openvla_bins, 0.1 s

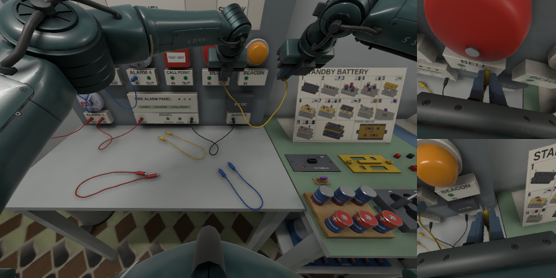R 234 -199 449, 0 8 100, 100 1 0, 12. L 54 -226 526, -1 10 99, 100 0 1, 11. Base. Head 0 40. Camera 413, 0 -77 -64

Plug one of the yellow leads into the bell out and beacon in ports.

128 128 128 128 128 128 0 128 130 126 128 128 128 0 128 128 128 128 128
